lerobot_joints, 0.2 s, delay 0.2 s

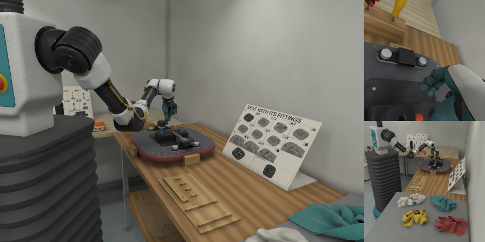R joints 38 7 78 11 -78 -9, 627 -267 146, 0 0 -100, 99 13 0, 57, tips 11 10 124, 24 81 125, 6 81 125, -10 41 66, -21 39 60. Torso joints 399. Base. Camera -567 -589 473, 95 19 -26, 20 -98 2
{"j1.pos": 37.8, "j2.pos": 6.7, "j3.pos": 77.9, "j4.pos": 11.3, "j5.pos": -78.3, "j6.pos": -8.5, "grip.pos": 59, "thumb_x.pos": 10.6, "thumb_y.pos": 9.8, "thumb_z.pos": 123.9, "index_x.pos": 24.0, "index_y.pos": 81.5, "index_z.pos": 125.4, "middle_x.pos": 5.9, "middle_y.pos": 81.5, "middle_z.pos": 125.4, "ring_x.pos": -9.8, "ring_y.pos": 40.6, "ring_z.pos": 65.7, "little_x.pos": -21.3, "little_y.pos": 39.3, "little_z.pos": 59.6, "t1.pos": 398.6, "forward.pos": 0.0, "left.pos": 0.0, "turn_left.pos": 0.0}

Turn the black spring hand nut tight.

{"j1.pos": 35.7, "j2.pos": 1.2, "j3.pos": 81.8, "j4.pos": 5.8, "j5.pos": -80.2, "j6.pos": -7.1, "grip.pos": 61, "thumb_x.pos": 16.8, "thumb_y.pos": 8.9, "thumb_z.pos": 124.4, "index_x.pos": 24.0, "index_y.pos": 82.2, "index_z.pos": 125.4, "middle_x.pos": 5.8, "middle_y.pos": 82.2, "middle_z.pos": 125.4, "ring_x.pos": -9.8, "ring_y.pos": 40.6, "ring_z.pos": 65.2, "little_x.pos": -21.1, "little_y.pos": 39.3, "little_z.pos": 59.6, "t1.pos": 398.7, "forward.pos": 0.1, "left.pos": 0.0, "turn_left.pos": 0.0}
